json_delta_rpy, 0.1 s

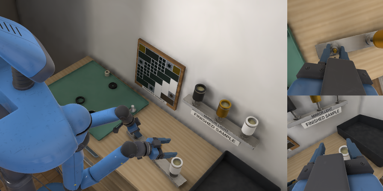R 468 -427 232, 83 -45 -32, -48 -88 0, 72. L 520 -176 62, 38 -22 -90, -51 -86 0, 32. Base. Camera -364 -881 1573, 54 42 -73, 68 -73 8

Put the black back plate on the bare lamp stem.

{"left": {"position": {"x": 0.1, "y": -0.1, "z": 6.4}}}
